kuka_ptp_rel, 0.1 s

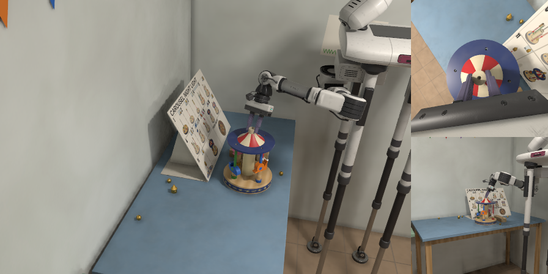R joints -104 103 77 130 96 93 -94, 562 293 1071, 17 39 -91, 92 -39 1, 27. Torso joints 683. Base. Camera 436 1800 1912, 18 -84 -51, -97 -23 3

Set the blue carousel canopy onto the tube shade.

PTP_REL {A1 -0.09, A2 -0.12, A3 0.21, A4 0.15, A5 0.22, A6 -0.12, A7 -0.06}
GRIP(0.1)
